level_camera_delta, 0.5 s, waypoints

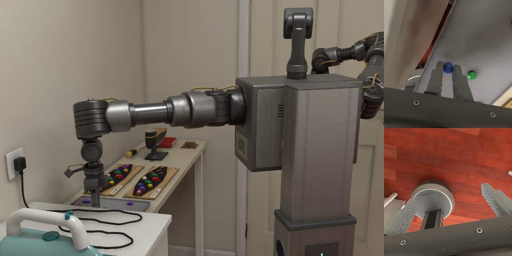R 552 455 1874, 0 100 0, 98 0 19, 110. L -346 633 1402, 0 100 0, -1 0 100, 17. Base. Camera 679, 0 24 97, 100 2 0

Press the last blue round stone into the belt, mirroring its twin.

R500501501 L530480580500479500483 B500500500
